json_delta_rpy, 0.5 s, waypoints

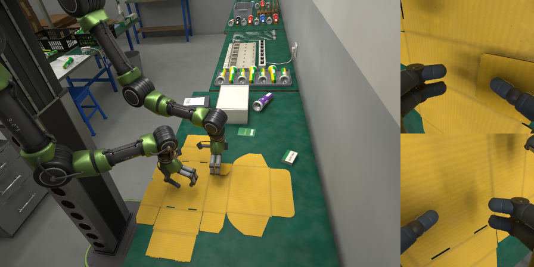R 425 -48 39, 48 -7 -88, 87 -11 48, 58, tips 0 -43 133, 12 32 131, -12 32 131. L 533 32 30, -1 -50 -87, 1 87 -50, 50, tips 0 35 130, 12 -31 131, -12 -31 131. Base. Camera 666 -632 796, -20 75 -63, 98 18 -11

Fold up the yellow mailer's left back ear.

{"right": {"position": {"x": -132.8, "y": -5.9, "z": 3.8}, "rotation": {"roll": -0.2, "pitch": 0.4, "yaw": 2.6}, "grip": 0.38, "thumb": {"thumb_x": 0.0, "thumb_y": 10.0, "thumb_z": -3.0}, "index": {"index_x": 0.0, "index_y": 0.1, "index_z": -0.1}, "middle": {"middle_x": 0.0, "middle_y": 0.1, "middle_z": -0.1}}, "left": {"position": {"x": -10.3, "y": 44.9, "z": 26.4}, "rotation": {"roll": -0.1, "pitch": 0.0, "yaw": 0.0}, "grip": 0.38, "thumb": {"thumb_x": 0.0, "thumb_y": -2.0, "thumb_z": -1.0}, "index": {"index_x": 0.0, "index_y": -0.3, "index_z": 0.1}, "middle": {"middle_x": 0.0, "middle_y": -0.3, "middle_z": 0.1}}, "base": {"forward": -0.2, "left": -0.1, "turn_left": 0.0}}
